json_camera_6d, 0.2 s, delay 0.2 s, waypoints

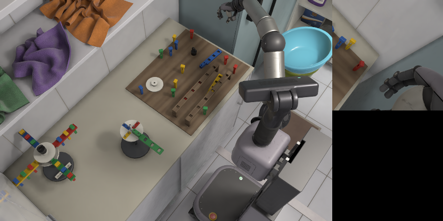R 290 -458 1668, 4 48 88, -70 -62 37, 28, tips 13 19 105, 20 60 105, 5 59 105, -8 34 56. Base. Camera 2282, -4 -47 -88
{"arm": {"position": [0.290, -0.458, 1.668], "rotation": [-0.715, 0.628, -0.308, -0.698, -0.615, 0.366], "gripper": 0.028, "thumb": [0.013, 0.019, 0.105], "index": [0.020, 0.060, 0.105], "middle": [0.005, 0.059, 0.105], "ring": [-0.008, 0.034, 0.056]}, "base": [0.000, 0.000, 0.000]}

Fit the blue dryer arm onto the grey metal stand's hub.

{"arm": {"position": [0.287, -0.456, 1.665], "rotation": [-0.712, 0.630, -0.311, -0.702, -0.613, 0.363], "gripper": 0.029, "thumb": [0.012, 0.018, 0.105], "index": [0.020, 0.060, 0.105], "middle": [0.005, 0.059, 0.105], "ring": [-0.008, 0.034, 0.056]}, "base": [0.000, 0.077, -0.002]}
